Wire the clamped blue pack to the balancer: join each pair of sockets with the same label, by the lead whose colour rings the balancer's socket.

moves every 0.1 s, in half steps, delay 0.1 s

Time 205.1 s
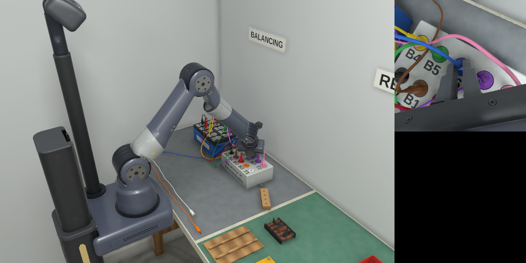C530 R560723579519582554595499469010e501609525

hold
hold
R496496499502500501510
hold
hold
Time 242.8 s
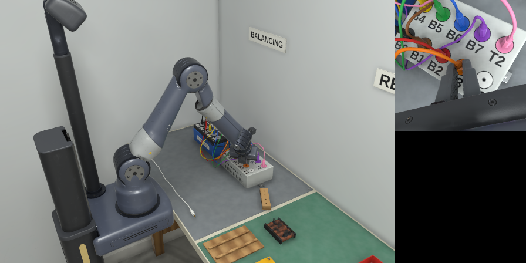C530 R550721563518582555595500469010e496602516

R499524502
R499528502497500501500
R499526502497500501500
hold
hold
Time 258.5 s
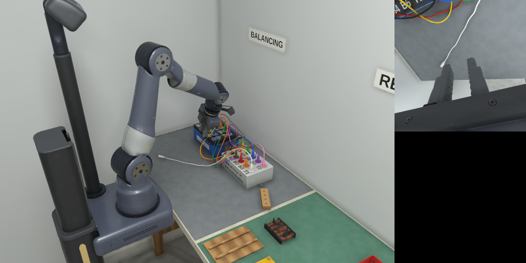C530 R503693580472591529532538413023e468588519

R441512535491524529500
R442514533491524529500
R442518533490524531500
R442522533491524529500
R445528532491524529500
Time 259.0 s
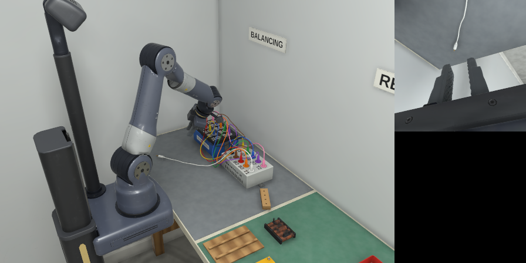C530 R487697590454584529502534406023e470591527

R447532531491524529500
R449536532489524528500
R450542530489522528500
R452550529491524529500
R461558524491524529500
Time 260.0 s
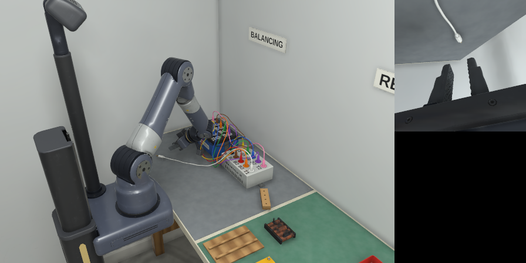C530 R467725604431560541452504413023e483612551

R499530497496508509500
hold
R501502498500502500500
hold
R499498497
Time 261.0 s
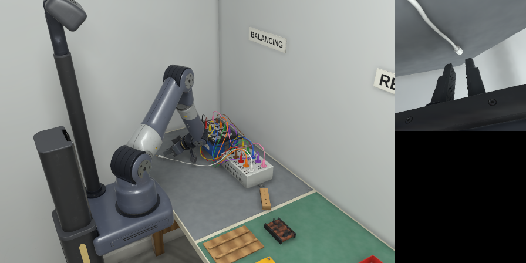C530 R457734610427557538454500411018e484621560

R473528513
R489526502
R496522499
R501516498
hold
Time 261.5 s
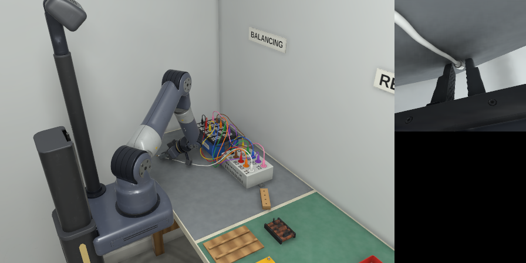C530 R452742613426557536456500410018e481628567

hold
R501502498499500497482
hold
R499500497
R499500497500500500500
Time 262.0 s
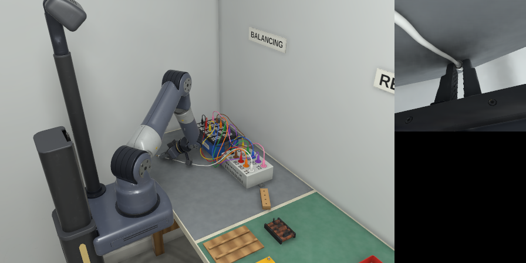C530 R452742613426557536457500410010e481629567

hold
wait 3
R499480497
R499458497499498497500
R504438495496494488500
R508428495491490479500
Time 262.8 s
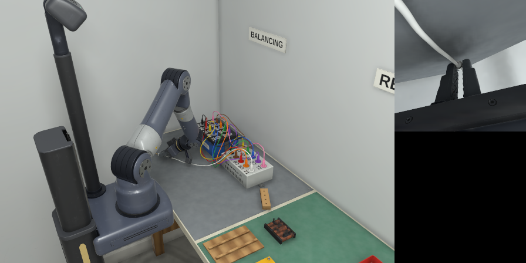C530 R452737613426558535457500410010e480625566

R517426496487488472500
R523432496488486470500
R532436495489484468500
R537440497489484468500
R539448498489486468500
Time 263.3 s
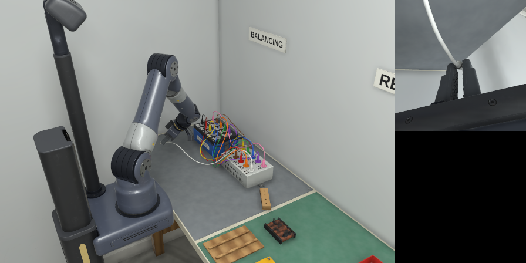C530 R457719612441578521468500405010e469607554

R544448498491486467500
R544452498492486465500
R546452498492484465500
R548456499494484466500
R549458500496486466500
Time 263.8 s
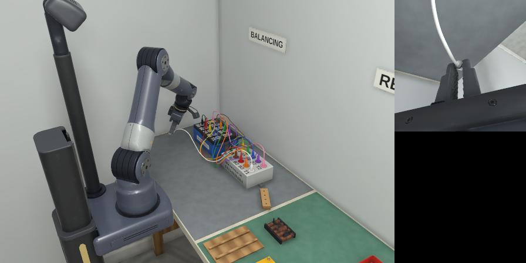C530 R469706612466594507481500402010e463599547

R554458499496486466500
R558462501496484466500
R559468501497484464500
R563470503498486465500
R568474502500486466500
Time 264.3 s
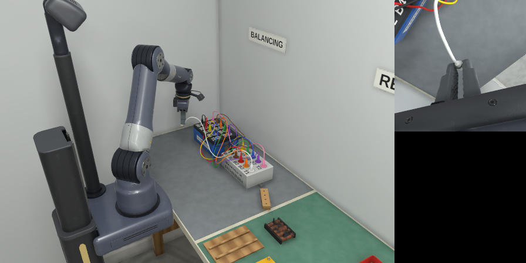C530 R484696613497600500495500400010e459596544

R571480504501486464500
R571486504501486464500
R575490505503486465500
R577496506505486465500
R579504507505486465500
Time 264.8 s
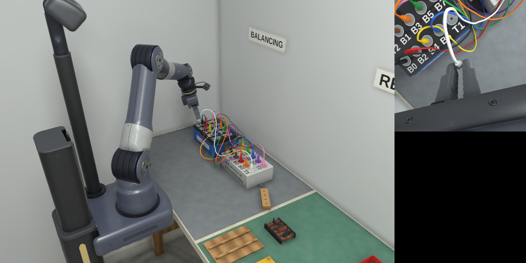C530 R503691614529596502508500400010e459596543

R574520507505486465500
R568538507505486465500
R544556504505490476500
R519566501
R504560495501498496500
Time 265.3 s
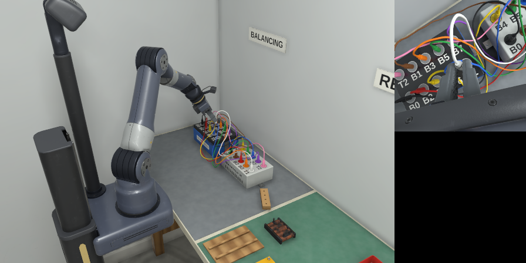C530 R521698617554583511520500402010e463600548

R500544496
R499522497
hold
hold
R499498497
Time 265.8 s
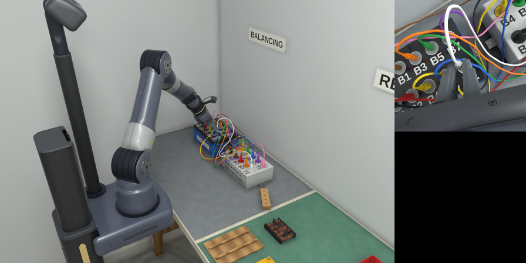C530 R522708617555582512521500402010e465603552

R499500497
R503510497
R508520497501500498500
R506520496
R501516496499500497500
R499512497
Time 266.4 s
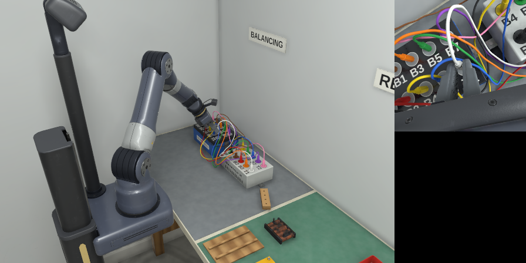C530 R523712617556582512521500402010e466605554

R499510497
hold
R500502496
hold
hold
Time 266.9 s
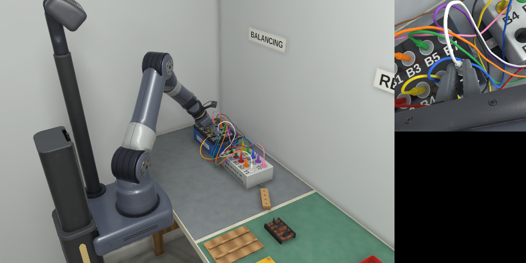C530 R523714617557581512521500402010e466606555

R499506497
R501514498
R501520498499500502500
R501524498500500504500
R503526499
R501524498499500504500
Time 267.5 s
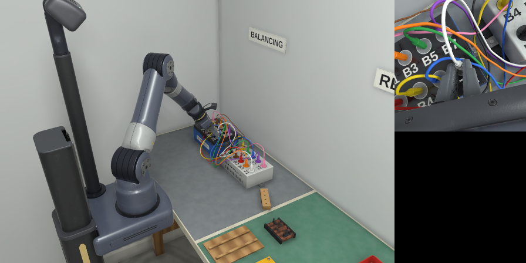C530 R523717617556582512521500402010e467608557

hold
hold
R501510498499500502500
R499498497
R499496497500500500500
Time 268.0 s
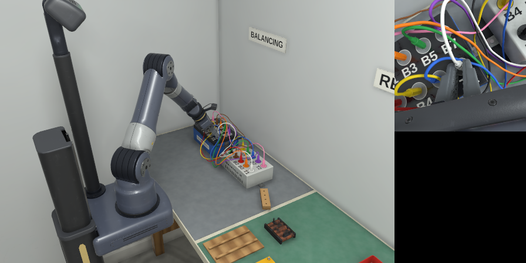C530 R523717617557581512521500402010e467608557

hold
hold
R501496498502500501510
hold
R500496496500500500500
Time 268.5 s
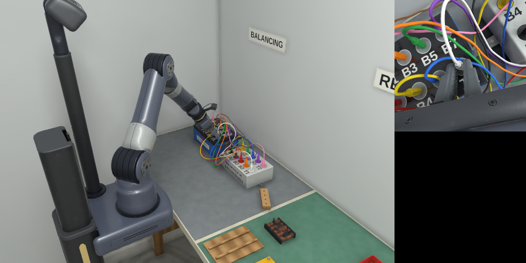C530 R523717617557581512521500402016e467608557

hold
R497492497
R489458496
R481418495
R479398492500496500500
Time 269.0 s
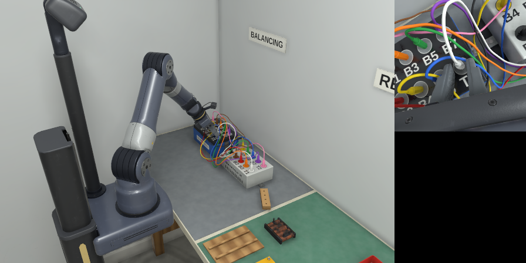C530 R522713616557581512521500402020e465606555

R483400487499494502500
R477408476499486504500
R464414460499478504519
R452424447499474504500
R448434441499474504540
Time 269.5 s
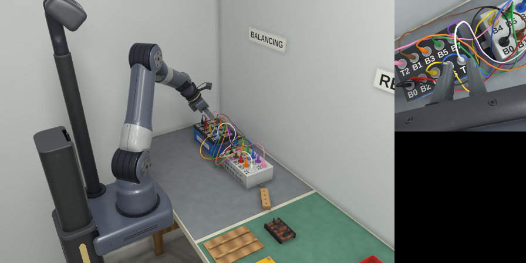C530 R515688611554583517531499405022e457592536

R444438440498472506532
R443440437498470506540
R443440437498472506538
R443440435498474506540
R443442437496474505540
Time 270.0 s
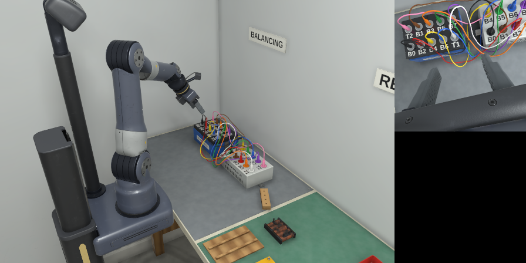C530 R501673597545585528553500415062e446583509

R446444439497478503534
R468466462499486502500
R488488487499496502500
hold
hold
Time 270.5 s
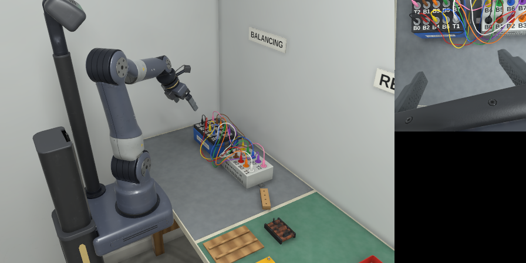C530 R489660584537586534567500426110e439582489

hold
hold
R503500497
R505500498
hold
hold
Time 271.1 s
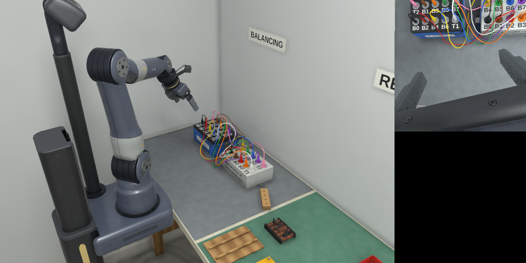C530 R490660584537587534567500426110e439582490

hold
hold
hold
hold
hold
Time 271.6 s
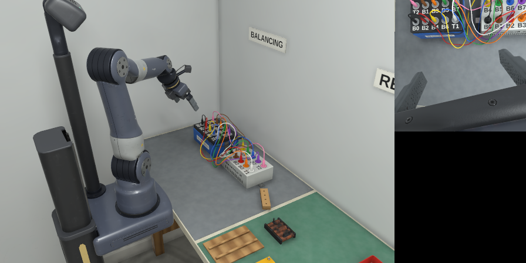C530 R490660584537587534567500426110e439582490

hold
hold
hold
hold
hold
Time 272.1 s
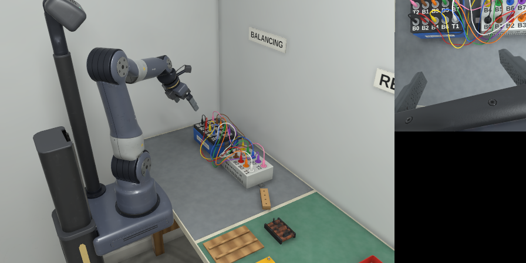C530 R490660584537587534567500426110e439582490

done
